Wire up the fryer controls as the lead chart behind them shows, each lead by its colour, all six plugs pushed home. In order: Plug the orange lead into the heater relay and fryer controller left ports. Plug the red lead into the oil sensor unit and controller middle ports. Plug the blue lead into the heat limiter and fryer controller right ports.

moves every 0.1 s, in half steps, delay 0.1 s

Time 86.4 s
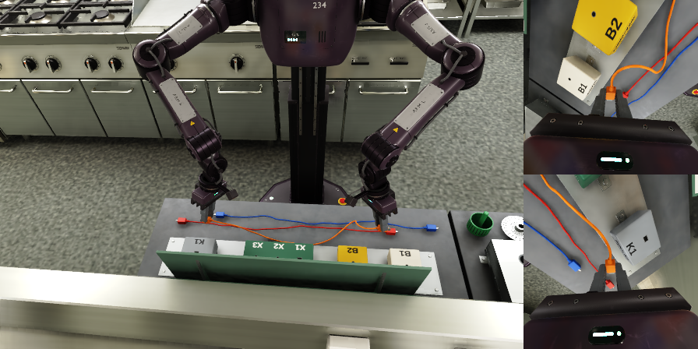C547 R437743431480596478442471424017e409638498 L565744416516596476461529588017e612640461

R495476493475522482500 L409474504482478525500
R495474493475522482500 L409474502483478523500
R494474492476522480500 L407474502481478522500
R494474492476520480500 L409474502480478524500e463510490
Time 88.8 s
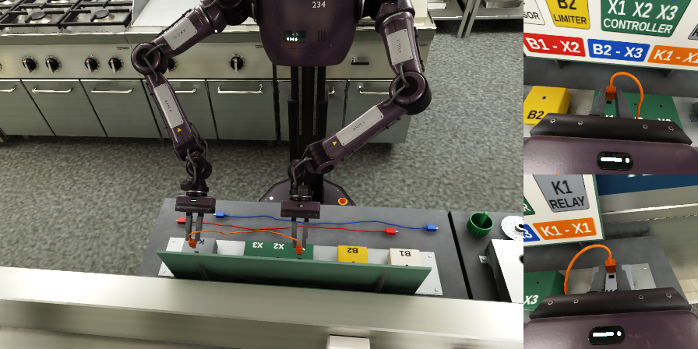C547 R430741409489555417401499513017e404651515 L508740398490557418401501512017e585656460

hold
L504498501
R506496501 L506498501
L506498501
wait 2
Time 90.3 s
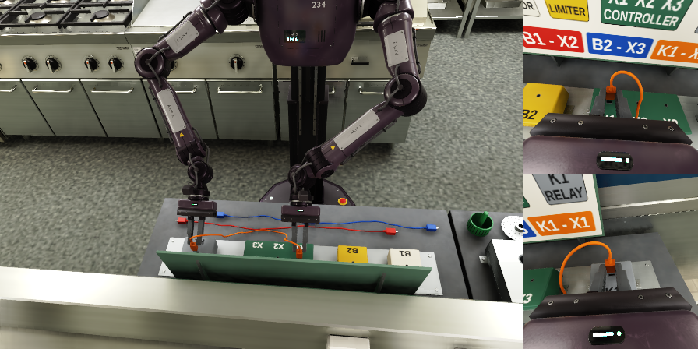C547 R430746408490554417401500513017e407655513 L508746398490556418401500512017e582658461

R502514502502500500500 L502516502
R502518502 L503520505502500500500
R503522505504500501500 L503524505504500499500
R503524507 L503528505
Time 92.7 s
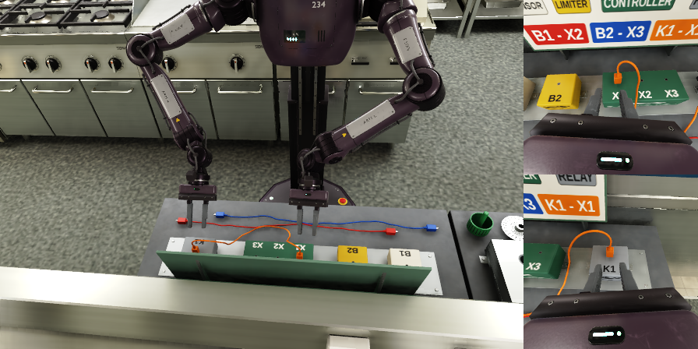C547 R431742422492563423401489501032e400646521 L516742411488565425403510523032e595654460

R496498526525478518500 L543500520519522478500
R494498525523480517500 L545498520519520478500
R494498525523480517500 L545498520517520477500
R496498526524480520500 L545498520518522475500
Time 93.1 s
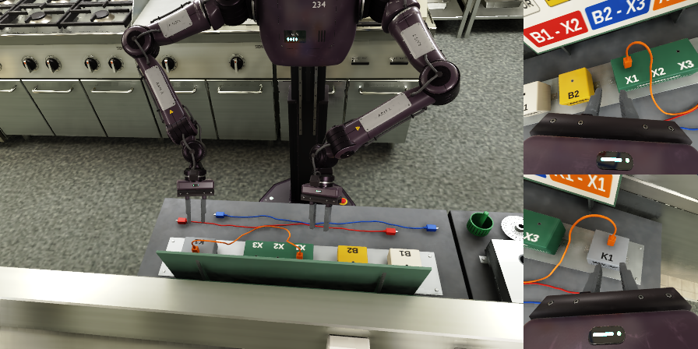C547 R430742427494576435404477482032e398641522 L525742415489577436412522541032e604650461

R497496524524480520500 L545498520520520476500
R497496524525480518500 L547498521519520478500e507476495
R496498526525480518500 L547498521517520477500
R494498525525478518500 L547500521517520477500
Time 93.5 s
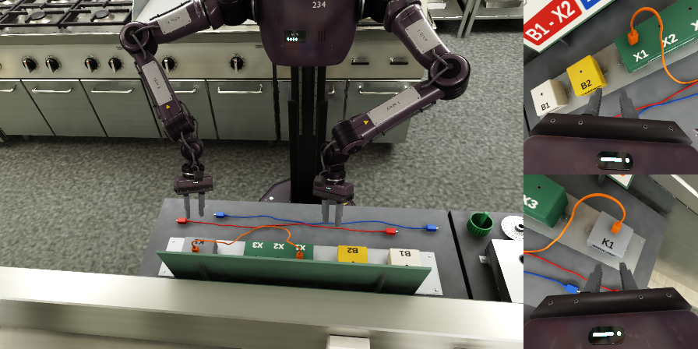C547 R429742433492586449413469462032e398638521 L535742419495586449425530559032e607646461

R493498523525480518500 L545500518519520478500
R493500521525480518500 L544502516520522476500
R496506520524480520500 L541506511520522476500
R495510515522480519500 L539510509517520477500
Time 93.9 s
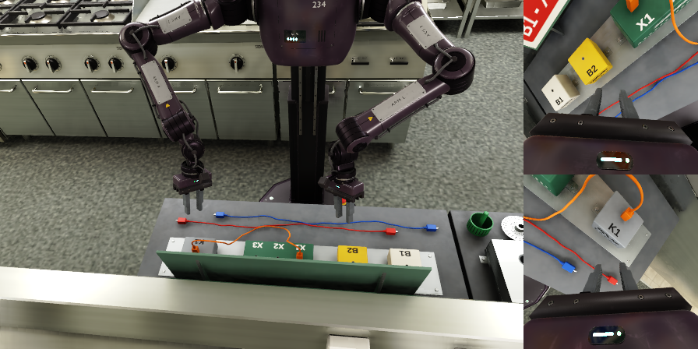C547 R427742438487592464425467443032e399637516 L545742423504592462442533574032e608642460

R493512513523480517500 L539512509517520477500
R493512513525480518500 L539514509519520478500
R493514513524480520500 L538514506519520478500
R493514511524480520500e533504446 L538514506518522475500
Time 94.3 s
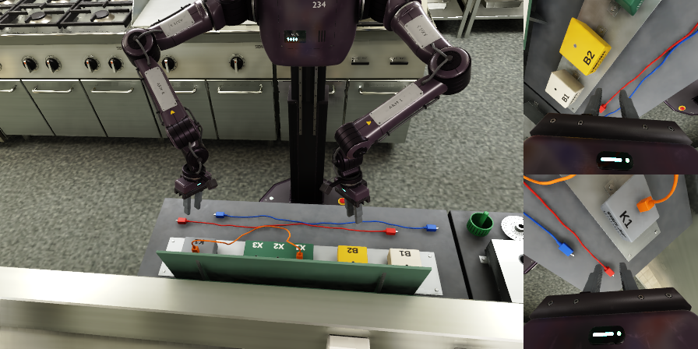C547 R425745441478595478440470426032e403638508 L553745424515595474460530587032e605640458

R493512511524480520500e535502446 L538512506518522475500
R493510511524480520500 L538512506517520477500
R491512512525480518500 L538512504517520477500
R492510510523478517500 L540512505517520477500
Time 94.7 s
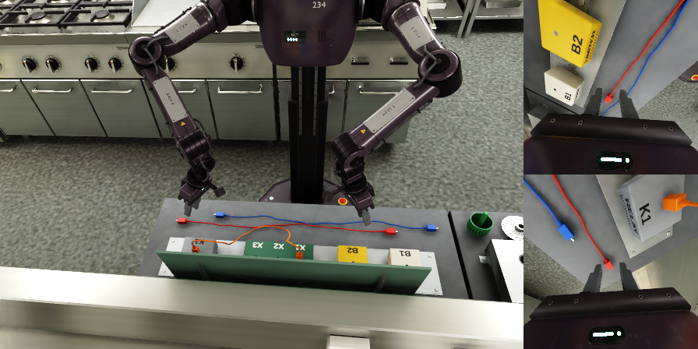C547 R423748443467594492457477413032e410639497 L561748425529594484480523595032e598641456

R493510511522478519500 L538510506517520477500
R493510511524480520500 L538510506519522478500
R492510510523482517500 L536512504517520477500
R494510509519482515500 L534512504515518479500
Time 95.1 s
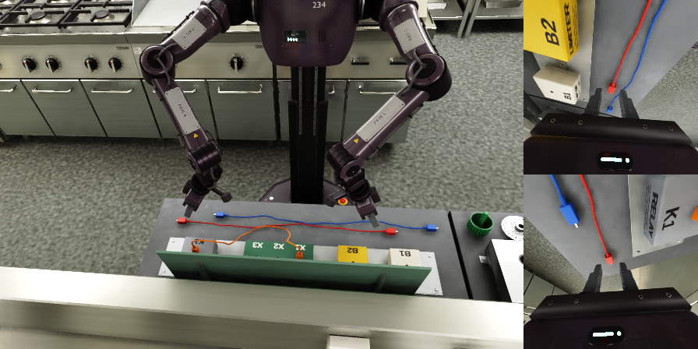C547 R421751445454589502475489404032e418642489 L569751426544590491500510599032e591642455

R494510509516486512500 L528508504511514486500
R495506505510492508500 L520506504506508491500
R497504505505496505500 L511506505503504495500
R499502504 L505502503
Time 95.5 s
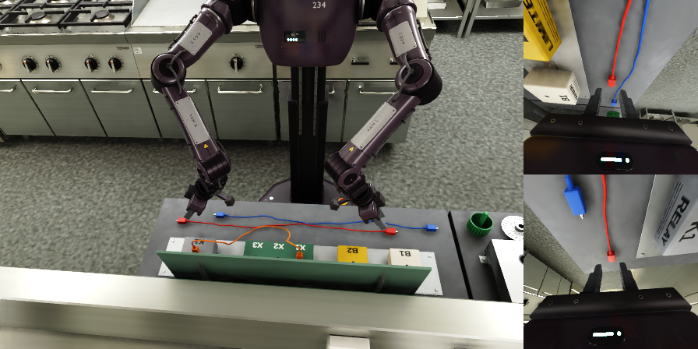C547 R419753446446584508485500401032e425645484 L575753426553584493511501599032e586645456

L503500503
hold
hold
R495508503 L506508501
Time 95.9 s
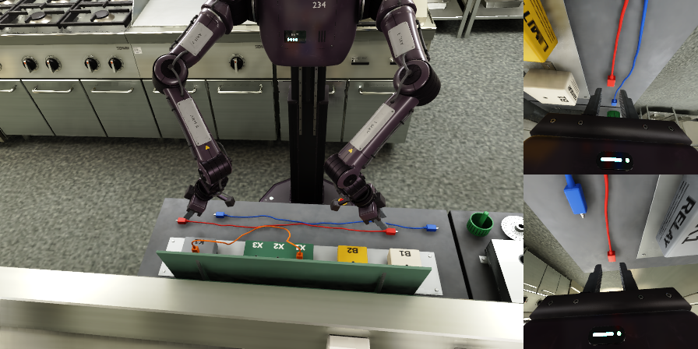C547 R419754446445583508486500401032e425645484 L576754426554584494511500599032e586645456

R489518504 L510518500
R481528504500498500500 L516530502
R475536503 L522538501
R474538504 L522540501
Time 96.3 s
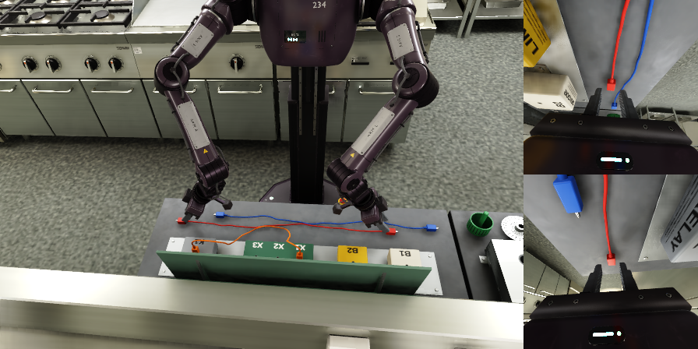C547 R415759446445583508487500401032e426647484 L579759426554584494511500599032e585648456

R481530504 L521532499
R489520504 L516520502
R493510503 L510512502
R497504503
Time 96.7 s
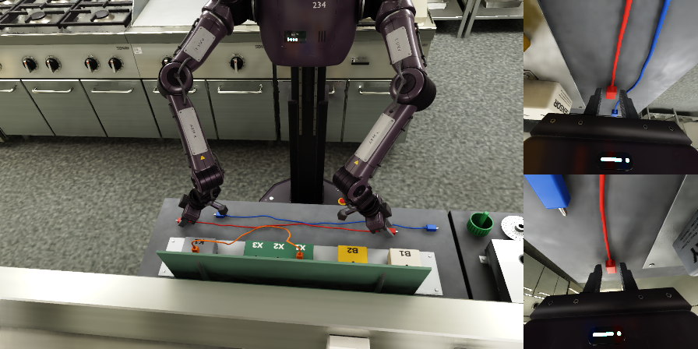C547 R411766446445583508487500401032e427651485 L582766425554584494511500599032e585652458

hold
hold
R502498502500498500468 L502498502500500502468
hold
L502498500500500500500
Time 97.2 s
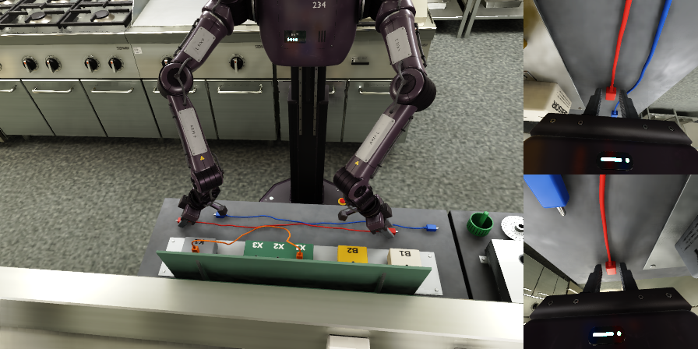C547 R411766447445583507487500401032e427652485 L583766425554584494511500599032e586652458

hold
hold
hold
hold
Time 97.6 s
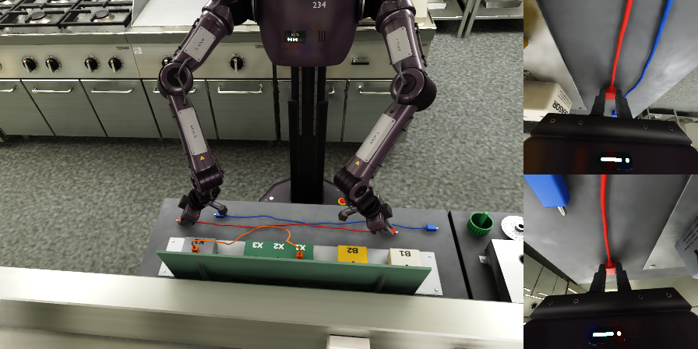C547 R411766447445583507488500401017e427652485 L583766425554584494511500599017e586652458

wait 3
L501500504
hold
hold
R502490502498502500500 L502492502
R504482501 L502484502500498502500
R513472499495504497500 L500472500495494505500
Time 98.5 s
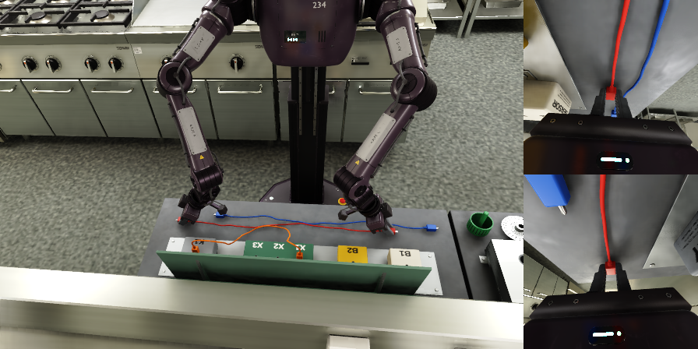C547 R411765446446584507487500401017e427651486 L582765425553584494511500599017e586652458

R521464499490508492500 L500464498492492510500
R532460495484514488500 L503462497488486516500
R543462493481518485500 L503464497485482519500
R550464489479520483500 L503466495483480521500
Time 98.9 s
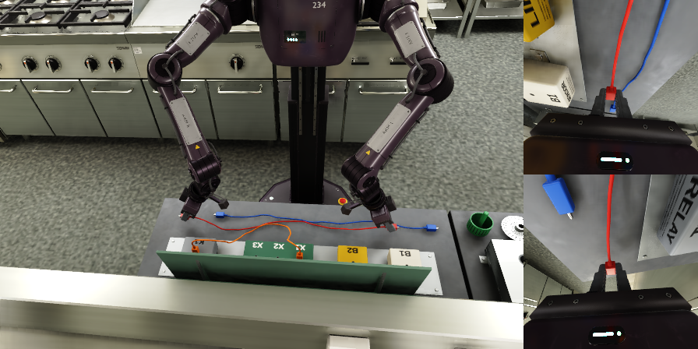C547 R417758445452588503479492403017e421646488 L582758425546588492502508600017e595646457

R554466488478520481500 L503468495483480523500
R560472487478520481500 L504472493483480523500
R567474484477520483500 L504474493481480522500
R574476482477520483500 L504478493483480523500
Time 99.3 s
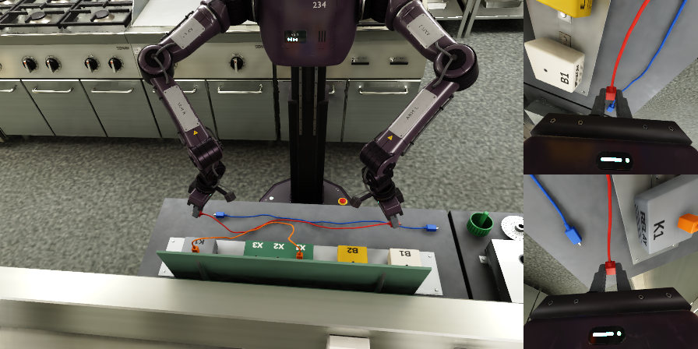C547 R429751442464593494462479410017e415642492 L583751423532593485484521597017e609639460

R576478482477522483500 L504478491483478523500
R576480482477522483500 L504478491483478523500
R578480483478520481500 L504478491481480522500
R576478482478520481500 L506480491481480522500
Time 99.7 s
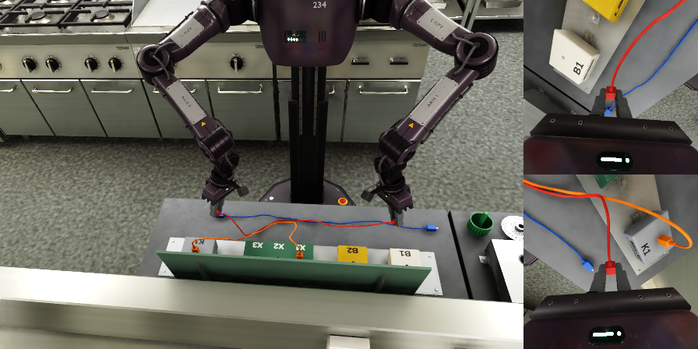C547 R446746437475595482444471422017e415642493 L583746420519595477464529589017e622636466

R574478482477520483500 L504478491483480523500
R576478482475520482500 L504478491483480523500
R573478484477520483500 L505478489481480522500
R574476482477520483500 L507478489481480522500
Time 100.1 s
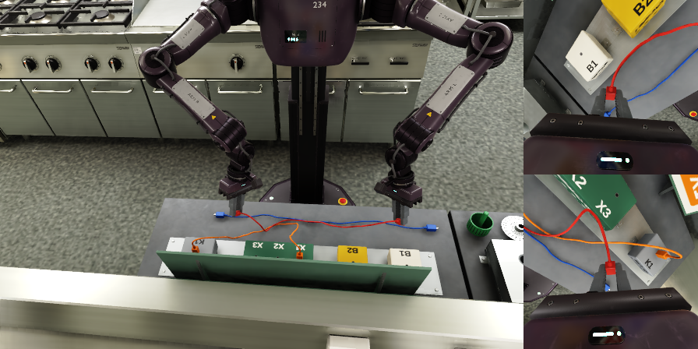C547 R463742433484594468429467438017e416644492 L585742418507594465446533577017e632634474

R574478482477520483500 L505478489483480523500
R568480480475520482500 L503480488483480523500
R561482477475520482500e517510487 L502484484481480522500
R545490471477520483500 L501490478481480522500
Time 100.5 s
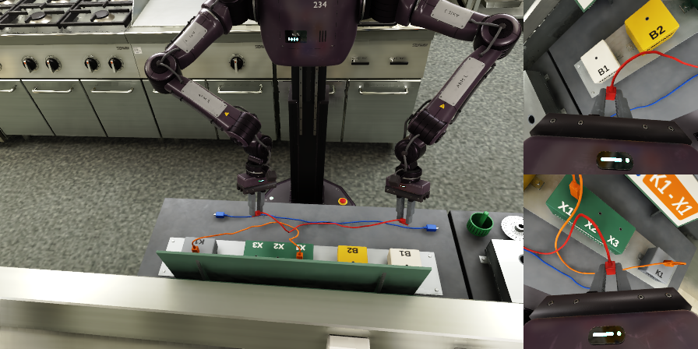C547 R479737428491588454416468456017e419648490 L586738414497588453429531563017e640634483

R535498465478520481500 L498496471483480523500
R523504462478520481500 L495504466483480523500
R516506458475520482500 L494506462481480522500
R514508458475520482500 L495506460481480522500
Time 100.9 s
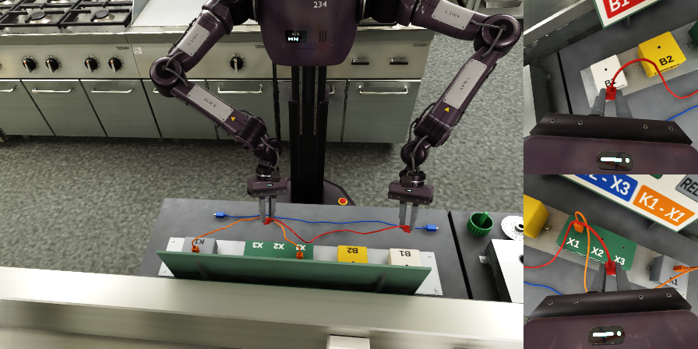C547 R486737419494580441406475476017e422651489 L585738407491580441415525546017e642636486

R514508458475520482500 L496506462481480522500
R511508459475520482500 L496508462481480522500e482522482
R511506459475518482500 L496506462481480522500
R511506459477518483500 L496506462483480523500
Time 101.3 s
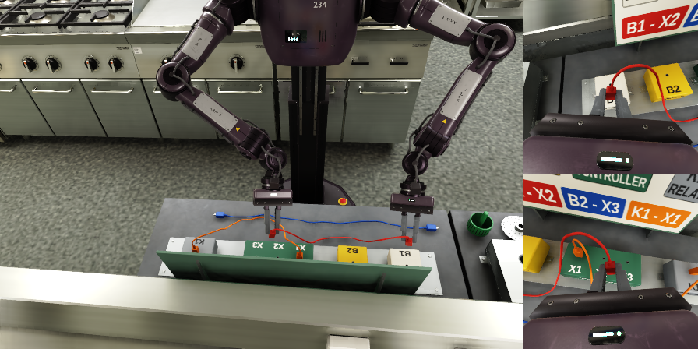C547 R490739409493569428401485495017e426654488 L585740398488569428406515529017e640640485

R511508461477520483500 L498508465483480521500
R509508467481516485500 L497506469484484517500
R508506475484512490500 L497506477489488514500
R503506486489508493500 L497506487492492508500
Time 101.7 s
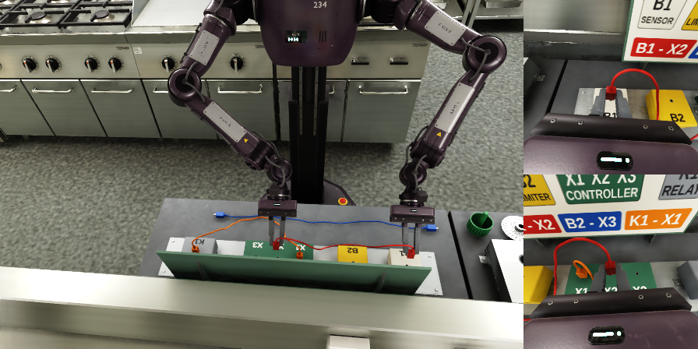C547 R492741401491558419400497510017e433657484 L585742390489558419401502515017e636646482

R501508496 L497506495495496503500
R498506500 L498506502
R498504502 L500502502
hold
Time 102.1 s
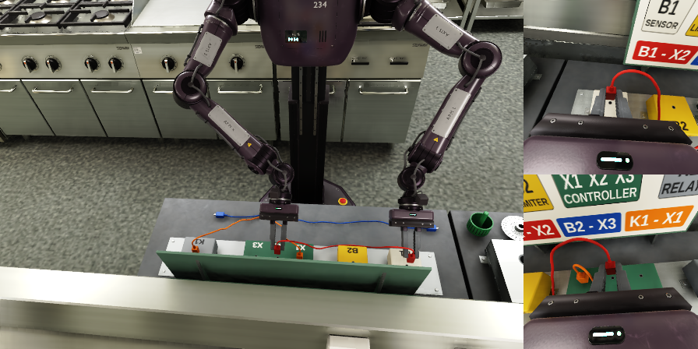C547 R492743399490556418401500512017e436658483 L584743388490556417401500512017e634649481

hold
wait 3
R497498503 L496496501
R495498503
hold
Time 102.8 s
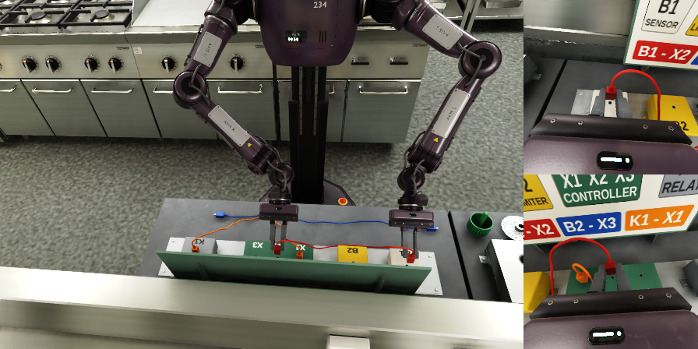C547 R492743399490556418401499512017e436659483 L584743388490556418401500512017e634649480

hold
hold
R499502504 L497500503
R499506504 L497504503
R499512504 L497510503
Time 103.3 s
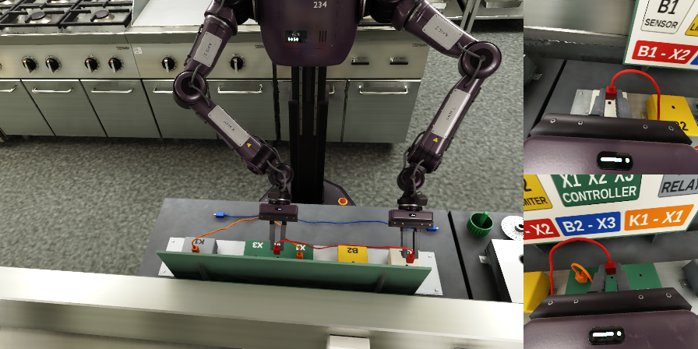C547 R492744399490556418401499512017e436659483 L584744388490556418401500512017e633649480

R500514502498500500500 L497514503498500502500
R498514502 L497514503
R497514503 L499512504
R499514504 L499512504
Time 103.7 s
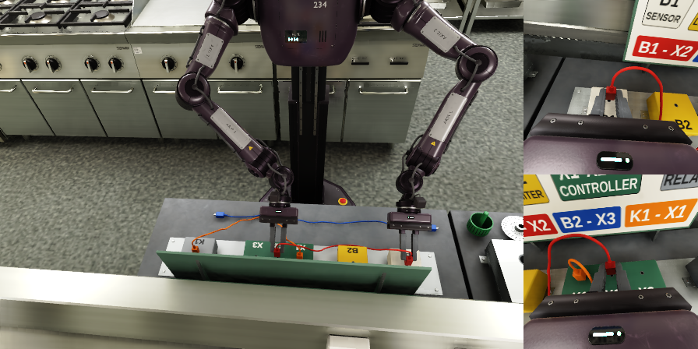C547 R492747399490555417401500512017e438660483 L584747388489555417401499512017e632652480

R499512504 L497512503
R499512504 L499512504
R499518506502500498500 L497518503502500498500
R499524506504500499500 L497524505504500499500
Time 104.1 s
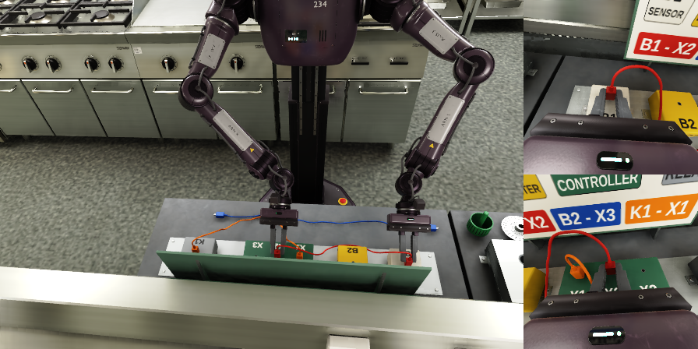C547 R492749399490554417401500512017e440661483 L584749388490554416401499512017e631653480

R499528506506500499500 L499528506506500499500
R499528506 L499530506
R498522508 L499524506
hold
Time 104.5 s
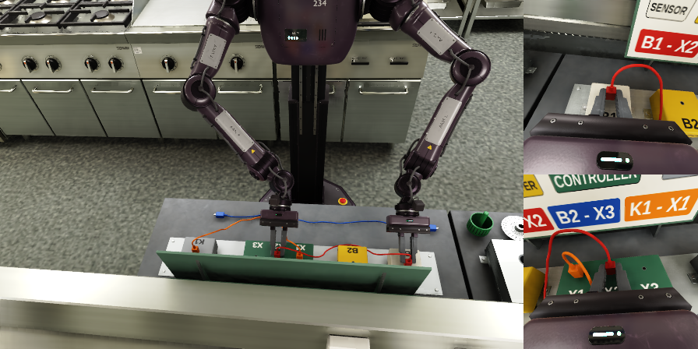C547 R492751399489554417401501513017e441663483 L584751388490554416401499511017e629655479

hold
hold
R499514506506498501515 L497514503506502499515
R499504504504498501500 L498506502504502499500
R497502503 L498504502
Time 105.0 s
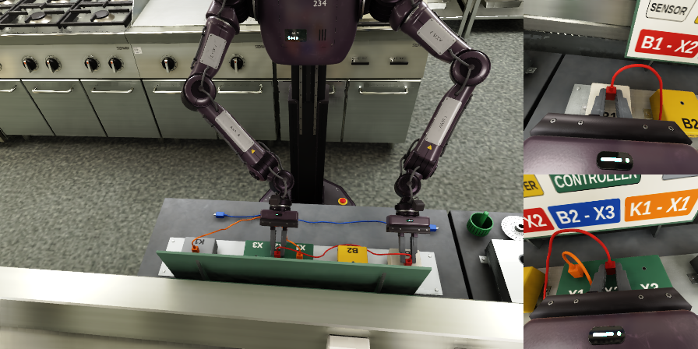C547 R492751399489554417401500513017e441663483 L584751388490554416401499511017e629655479

R499500504502500500500 L497502503
R500490508 L498496510
R502484519 L500490518
R501474533 L503474531
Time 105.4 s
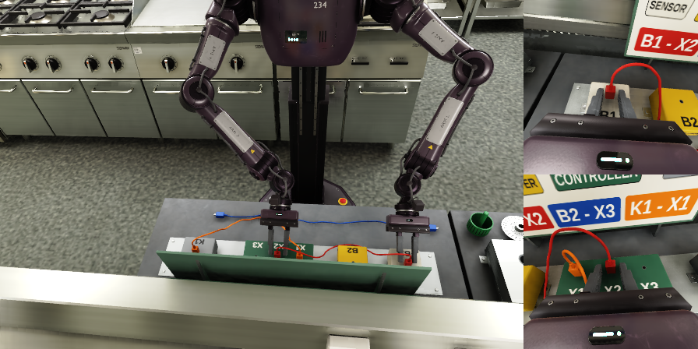C547 R492751400489555417401500513032e440662483 L584751389490555417401499512032e630654480

R500466545502498502500 L504466544500502498500
R495468548505494505500 L504468546503506495500e528468514
R490474545511490507500 L507474543508510490500
R483488537516486512500 L509484535512514484500
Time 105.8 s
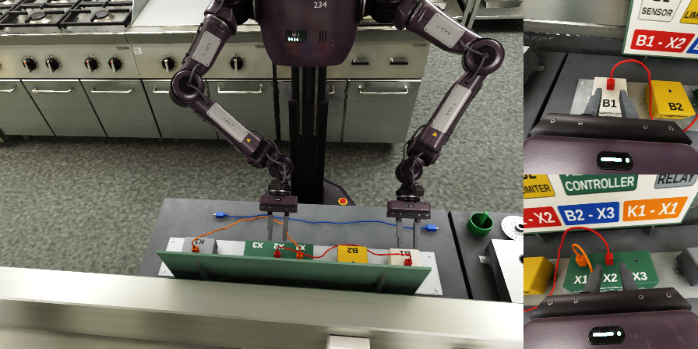C547 R492744410490557419400497509032e433658484 L585744398489557419401502515032e636649483

R478494532519482515500 L509494531515518479500
R476498534523480517500 L510498527517520477500
R474498535523480517500 L510498527520520476500
R474500535523480517500 L510498529520522476500
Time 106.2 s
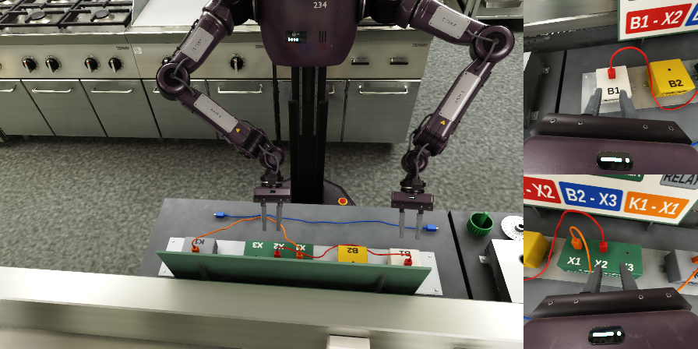C547 R488743417494569427401485494032e425654489 L588743404488568428406515529032e641642487

R472500535525480518500 L512498527519522478500
R472498533525480518500 L512498529519520478500
R472498533525478518500 L512496527520520476500
R472498535523478517500 L512498527520520476500
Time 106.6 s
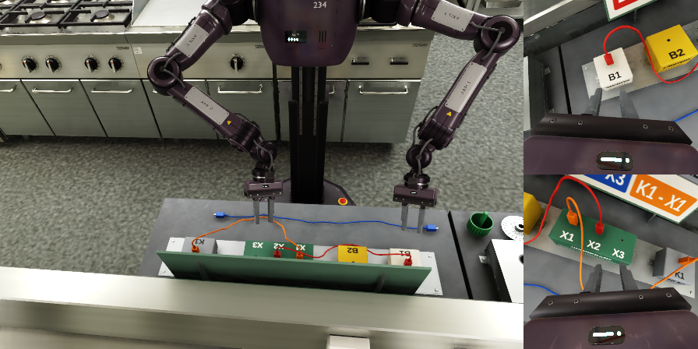C547 R482743424494580440407474474032e419652492 L591743410491580441416526547032e643637488

R474498535523480517500 L512498527517520477500
R472498535525480518500 L512496527517522477500
R472498533525480518500 L514498528520522476500
R472500533523480517500 L513500525520520476500
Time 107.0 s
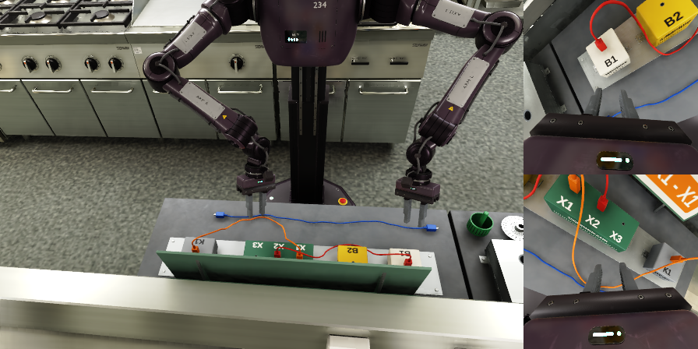C547 R476742432492589455417469455032e417649493 L594742416498588453431532564032e643634488

R473502531523480517500 L513502523519520478500
R472506526524480520500 L512504519519520478500
R475510521524480520500 L511508517518520475500
R475514519523480517500e524492475 L511512515518520475500e465496457
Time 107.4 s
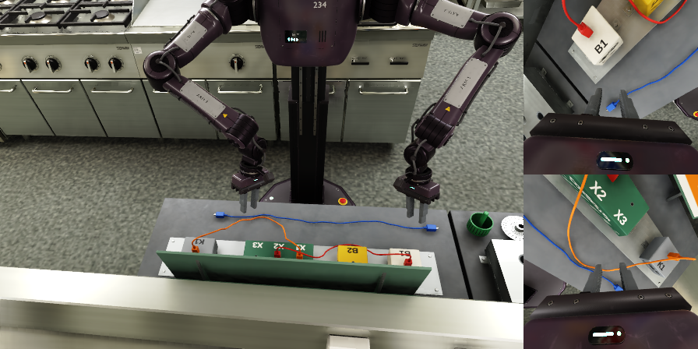C547 R470743438485594469430468436032e419646490 L597743421508594466448533579032e640633483

R473514519523478517500 L511514513520520476500
R475512519523478517500 L510512512520522476500
R475514521523480517500 L511512515517522477500
R473512519523480517500 L511512513517520477500
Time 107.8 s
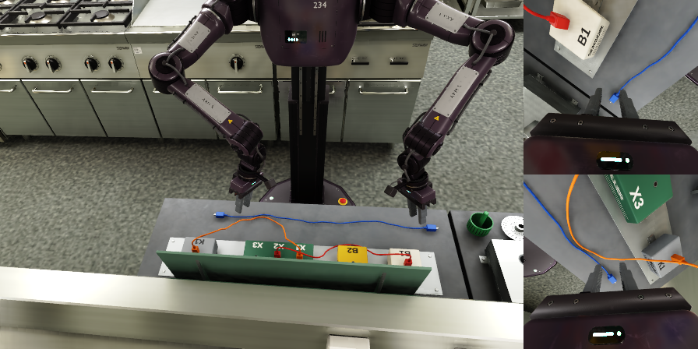C547 R465747442476596483446472421032e423645486 L599747423521595478468528590032e633633474

R475512519525480518500e537494471 L511512513520520476500
R476512517525480518500e544488467 L511512513520520476500
R474512517522480519500e544484469 L512512511517520477500
R474510517522480519500e547490472 L512510511517520477500
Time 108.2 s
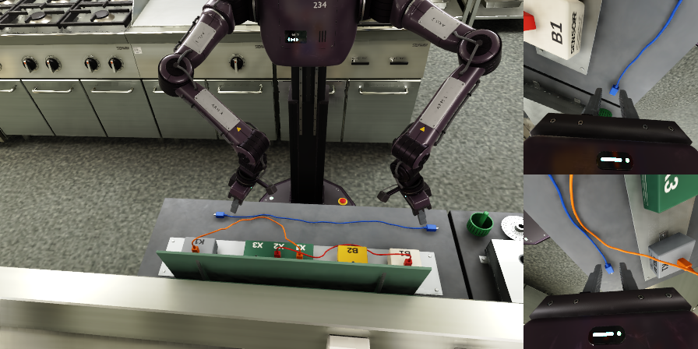C547 R459750445464593496463482409032e430644480 L602750425535593487487519597032e624635467

R476510517523480517500e546504478 L512508511518520475500
R476510517521480515500e538510484 L510510510517520477500
R476512517519482515500 L510510510515518481500
R479510512516486512500 L508508508512514484500
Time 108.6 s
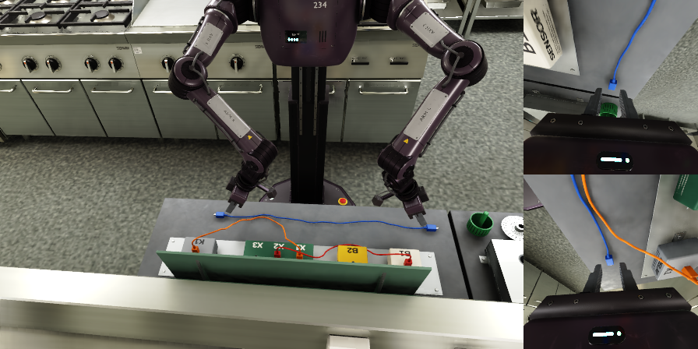C547 R454752448453588505479494402032e439643475 L605753427549587493505506600032e614638462

R486508509510490508500 L507506506508510490500
R492504506 L505504505
R495502505 L503502505500500498500
L502500502
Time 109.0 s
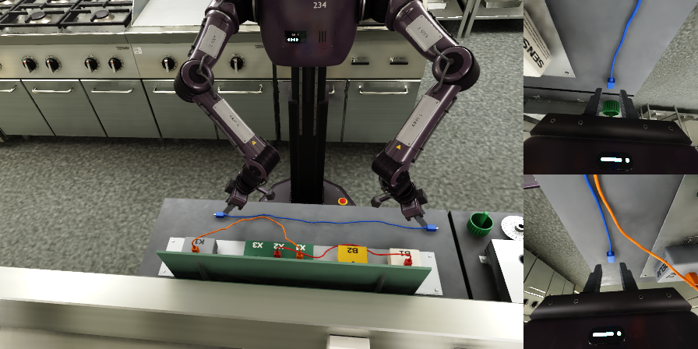C547 R451754450448585508486500401032e443645474 L607754428554584494511500599032e609640460

hold
hold
R495508503 L506506501
R489518504 L512516501500502500500
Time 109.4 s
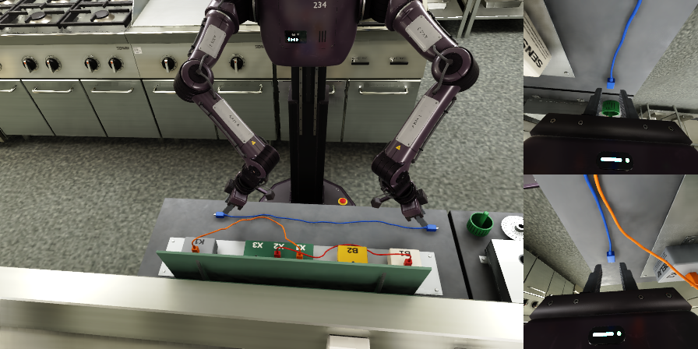C547 R451755450448585508485500401032e443645474 L607755428554584494511500599032e609640460

R481528504 L520528500e501522506
R474536504 L527536500e506530512
R476536507 L527534500e504530511
R480530506 L521528499e504528511
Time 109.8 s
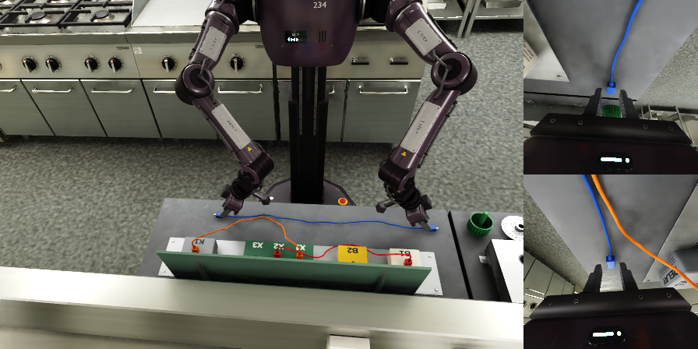C547 R446762451447585508485500401032e443649476 L612762427554584494512500599032e610645461

R485522503 L513520499e502524511
R489512504 L510512502e499516506
R495504503 Le501508504
hold
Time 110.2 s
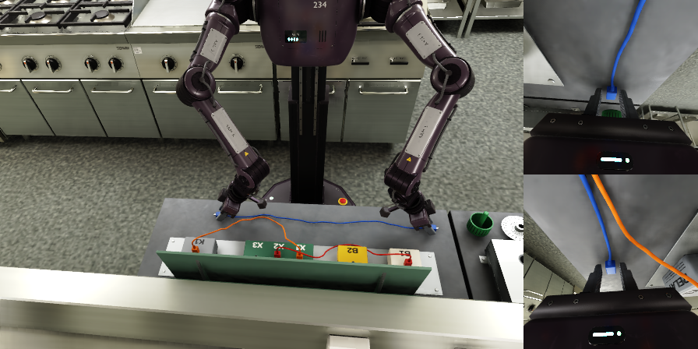C547 R443766451448585508485500401032e443651477 L615766427554584494512500599032e611649463

hold
R500498502500500500468 L498498502500502500468
hold
L500498502
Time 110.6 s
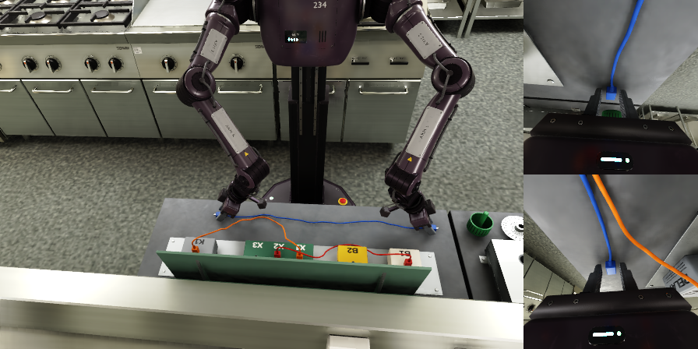C547 R444766451448585508485500401032e443651477 L615766427554584493512500599032e611650464

hold
hold
hold
hold
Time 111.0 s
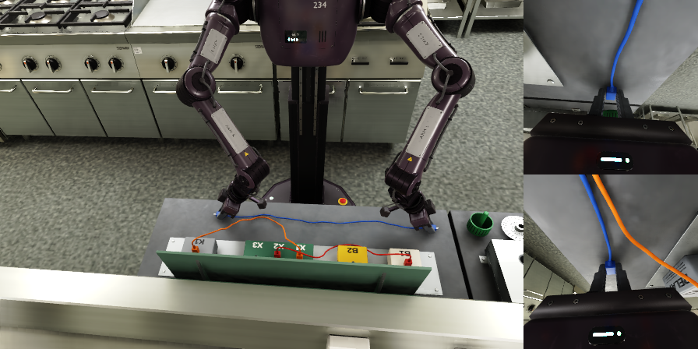C547 R444766451448585508485500401017e443651477 L615766427554584493513500599018e612650464

hold
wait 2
R500492502 L498490502
R500482500498502498500 L496482501498498502500
R503472497493506494500 L490472500495494505500
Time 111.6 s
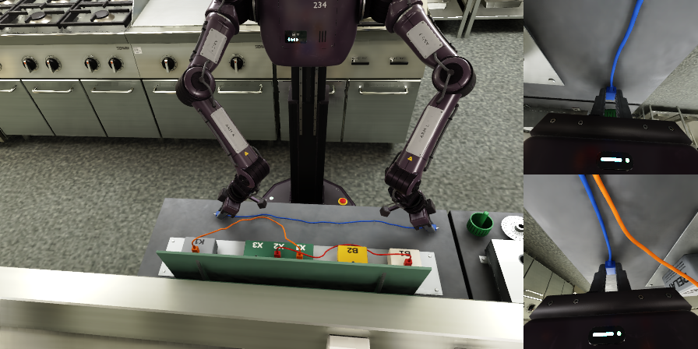C547 R444765451448585508485500401017e442651477 L615765427554584493512500599017e612649464

R508466494489508493500 L484464500492490510500
R513464487486514489500 L476460499488486516500
R517462481481518485500 L468462497485482519500
R519464480477520483500 L462466494483480521500
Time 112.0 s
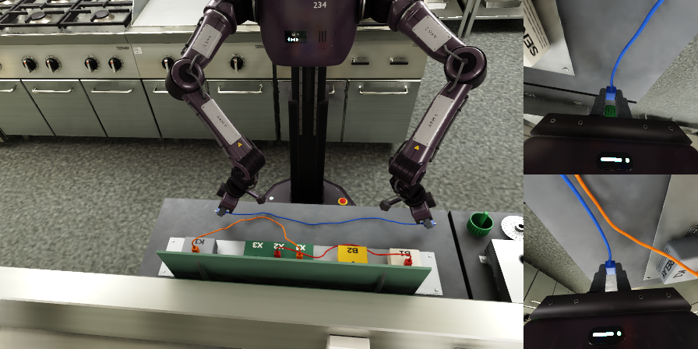C547 R446758448454589504476492403017e436646477 L611757426546588491503509600017e618644465

R521468478477520483500 L459468493483480523500
R525472479477520483500 L452470495483480523500
R530476484477520483500 L448474496483480523500
R530478486477520483500 L446478496483480523500
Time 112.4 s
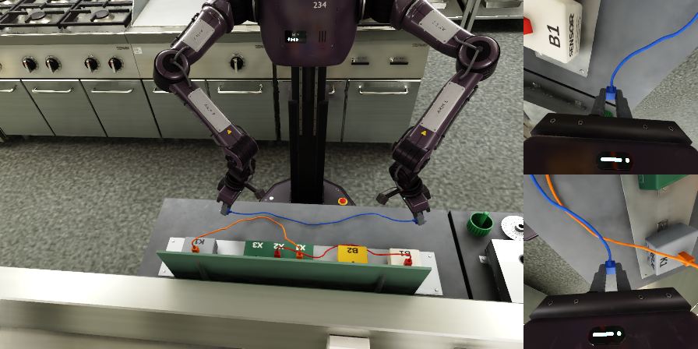C547 R451751443466594494460479411017e428640481 L601751424533593485485521597017e625640469

R532478485478520481500 L441480497483480523500
R532480485476520480500 L441480497483480523500
R532480487475520482500 L441480497483480523500
R532480487477520483500 L442480495481478522500
